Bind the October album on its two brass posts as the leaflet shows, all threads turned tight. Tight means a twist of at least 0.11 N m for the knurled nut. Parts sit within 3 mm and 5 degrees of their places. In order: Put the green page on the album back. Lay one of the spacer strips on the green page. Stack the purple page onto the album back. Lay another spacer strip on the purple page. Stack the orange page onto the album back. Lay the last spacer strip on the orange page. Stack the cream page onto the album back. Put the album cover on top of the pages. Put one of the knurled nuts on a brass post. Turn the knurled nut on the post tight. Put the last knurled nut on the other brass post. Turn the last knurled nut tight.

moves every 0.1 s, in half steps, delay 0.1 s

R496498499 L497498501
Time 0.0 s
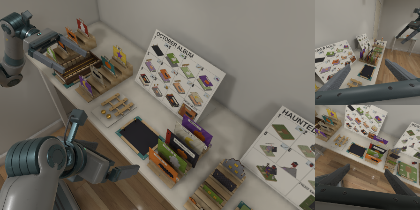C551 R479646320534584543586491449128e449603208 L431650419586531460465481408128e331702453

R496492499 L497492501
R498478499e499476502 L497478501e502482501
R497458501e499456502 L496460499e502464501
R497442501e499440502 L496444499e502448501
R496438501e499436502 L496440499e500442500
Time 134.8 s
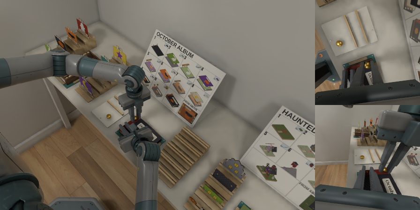C551 R473720395457551575587500549016e496709263 L486722406500600500584500554021e406664433

hold
R501504496500500500500
hold
hold
R501504496
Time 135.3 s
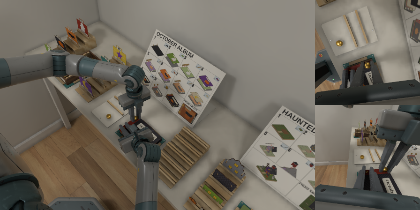C551 R473720395457550575587500550016e496709263 L486722406500600500584500555021e406664433

hold
hold
hold
hold
L501498498502546501500
L501498498502592501500
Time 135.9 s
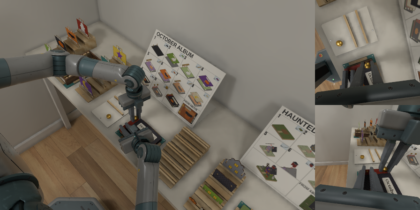C551 R474720395457550576587500550016e496709262 L486722406500600500584500555021e406664433

L499498497500630500500
L499498497500644500500
L499498497500648500500
L499498497500650500500
L498498499500652500500
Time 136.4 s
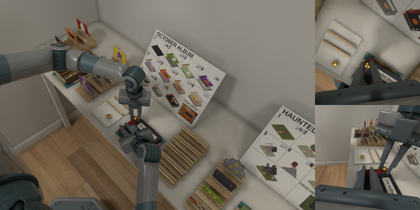C551 R474720395457550576587500550016e496709262 L487722406500600501598500482021e407657436

L498498499500652500500
L498498499500654500500
L498498499500648500500
L498498499500622500500
L498498499500592500500
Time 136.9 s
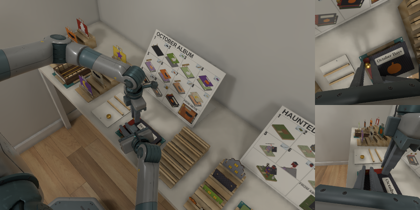C551 R474720395457550576587500550016e496709262 L487722406500600501546500411021e408650439

L498498499499568502500
L498498499499558502500
L498498499500552500500
L498498499500552500500
L498498499500550500500
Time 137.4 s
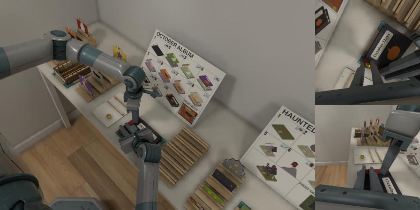C551 R474720395457550576587500550016e496709262 L487722406500600500485500401021e409646440

L498498499500550500500
L497498501500550500500
L497498501500550500500
L497498501500550500500
L497498501500554500500
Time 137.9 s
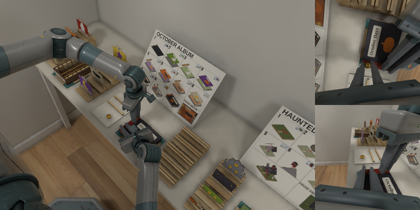C551 R474720395457550576587500550016e496709262 L487722406500600500453500412021e410644441

L497498501500568500500
L497498501500584500500
L497498501500586500500
L497498501500576500500
L497498501502566501500
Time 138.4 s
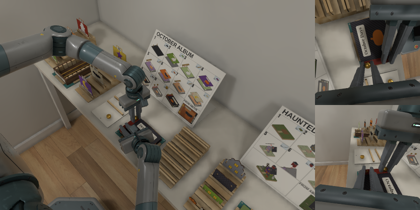C551 R474720395457550576587500550016e496709262 L487722406500600500418500443021e410642441

L497498501502560501500
L497498501502558501500
L499498502500558500500
L499498502500558500500
L499498502500558500500
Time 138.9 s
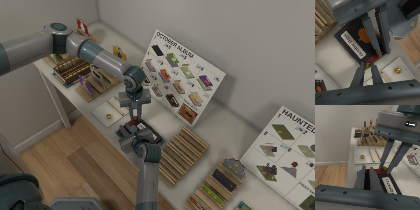C551 R474720395457550576587500550016e496709262 L486722406500600500402500482021e411639442

L499498502500556500500
L499498502502556501500
L499498502502556501500e508484501
L499498502502558501500
L500498500500558500500
